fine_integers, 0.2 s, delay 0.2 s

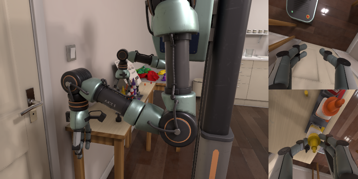R 384 -378 143, 0 0 -100, -89 -45 0, 25, tips 0 -21 145, 12 22 146, -12 21 146. L 328 253 135, 0 0 -100, -22 98 0, 34, tips 0 26 145, 12 -25 146, -12 -25 146. Base. Camera 29 759 513, 23 -93 -28, -97 -24 2
38393,-37770,14319,26772,-16430,-42,2536,0,-2096,14513,1151,2183,14602,-1152,2117,14622,32795,25297,13506,3459,-31182,-5,3372,0,2580,14542,1151,-2486,14639,-1152,-2519,14638,0,0,0

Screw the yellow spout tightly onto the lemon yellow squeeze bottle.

38374,-37868,14388,29154,-11661,-78,3413,0,-2663,14515,1152,2695,14636,-1151,2629,14656,32792,25295,13499,3458,-31183,-2,3433,0,2641,14531,1151,-2498,14635,-1152,-2561,14624,4,-8,1
